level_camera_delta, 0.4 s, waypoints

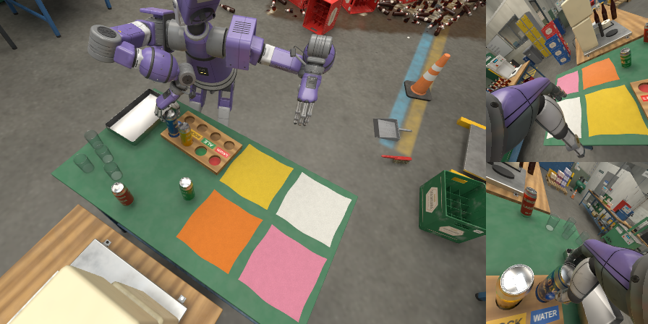R -272 891 780, 0 100 0, -92 0 -38, 45, tips 15 12 124, 24 73 126, 6 71 126, -10 43 56. L 252 696 669, 0 100 0, 18 0 98, 96, tips 15 12 123, 21 -106 124, 4 -106 125, -13 -107 122. Base. Camera 1035, 5 85 53, 100 -6 0

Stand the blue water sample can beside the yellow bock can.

R496506501500500500486t502528495i498486497m500487496r500500500 L500499501500500500500 B500500500
